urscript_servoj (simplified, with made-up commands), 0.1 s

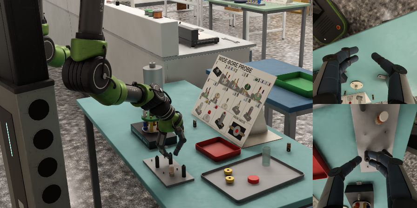R joints -21 -24 92 -36 -40 -122, 322 -169 814, 0 0 -100, -97 24 0, 15, tips 0 -16 146, 12 16 147, -12 16 147. L joints 25 -15 99 -21 -48 -146, 373 391 886, 0 0 -100, 64 77 0, 30, tips 0 24 145, 12 -23 146, -12 -22 146. Torso joints 816. Base. Camera -549 -1254 1511, 56 75 -34, 79 -61 -5
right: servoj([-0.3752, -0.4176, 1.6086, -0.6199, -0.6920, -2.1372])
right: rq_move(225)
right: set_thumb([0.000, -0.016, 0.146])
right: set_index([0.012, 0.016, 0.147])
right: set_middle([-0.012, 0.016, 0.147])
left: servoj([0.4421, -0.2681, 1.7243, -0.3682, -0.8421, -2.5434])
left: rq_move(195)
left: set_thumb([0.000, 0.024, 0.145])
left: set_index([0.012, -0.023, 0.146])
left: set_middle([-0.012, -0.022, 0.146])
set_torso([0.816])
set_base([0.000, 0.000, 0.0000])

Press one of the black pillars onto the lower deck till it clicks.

right: servoj([-0.3770, -0.4152, 1.5987, -0.6271, -0.6858, -2.1270])
right: rq_move(242)
right: set_thumb([0.000, -0.010, 0.146])
right: set_index([0.012, 0.011, 0.147])
right: set_middle([-0.012, 0.011, 0.147])
set_base([0.000, 0.000, -0.0002])
